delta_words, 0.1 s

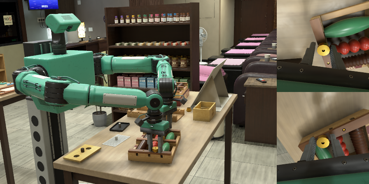R 44 547 1225, 0 100 1, -85 0 53, 34. L 111 547 1468, 0 100 0, -65 0 -76, 34. Base. Camera 608, -1 24 97, 100 5 0

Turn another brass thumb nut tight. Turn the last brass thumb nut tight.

R near 1 ccw 27 L right 0 ccw 26 B500500500
